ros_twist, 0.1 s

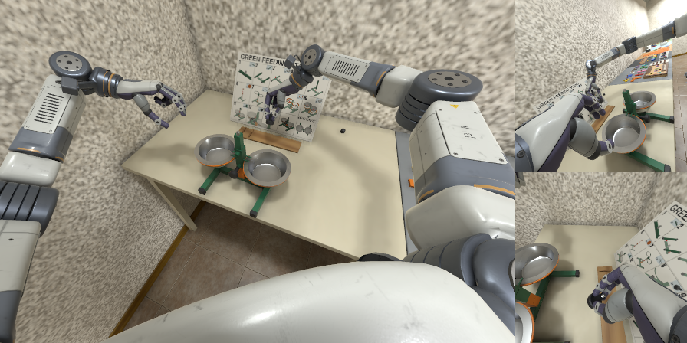R 657 -230 1010, -36 34 -87, 87 46 -18, 6, tips 14 35 124, 24 55 125, 6 56 124, -10 43 56, -22 42 52. L 614 90 1101, -27 -43 -86, -13 90 -41, 48, tips 15 -16 125, 24 -79 125, 7 -79 125, -10 -40 66, -21 -39 60. Base. Head -16 52. Camera 122 -21 1415, 59 -17 -79, -28 -96 0

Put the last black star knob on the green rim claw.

right_twist: {linear: {x: -0.013, y: 0.151, z: 0.138}, angular: {x: 0.34, y: 0.46, z: -0.45}}
right_gripper: {position: 0.000}
right_thumb: {thumb_x: 0.000, thumb_y: 0.000, thumb_z: 0.000}
right_index: {index_x: 0.000, index_y: 0.000, index_z: 0.000}
right_middle: {middle_x: 0.000, middle_y: 0.000, middle_z: 0.000}
right_ring: {ring_x: 0.000, ring_y: 0.000, ring_z: 0.000}
right_little: {little_x: 0.000, little_y: 0.000, little_z: 0.000}
left_twist: {linear: {x: 0.017, y: 0.071, z: 0.112}, angular: {x: -0.41, y: 0.33, z: 0.39}}
left_gripper: {position: 0.048}
left_thumb: {thumb_x: 0.000, thumb_y: 0.000, thumb_z: 0.000}
left_index: {index_x: 0.000, index_y: 0.000, index_z: 0.000}
left_middle: {middle_x: 0.000, middle_y: 0.000, middle_z: 0.000}
left_ring: {ring_x: 0.000, ring_y: 0.000, ring_z: 0.000}
left_little: {little_x: 0.000, little_y: 0.000, little_z: 0.000}
cmd_vel: {linear: {x: 0.000, y: 0.000}, angular: {z: 0.00}}
head: {pan: 0.00, tilt: 0.00}
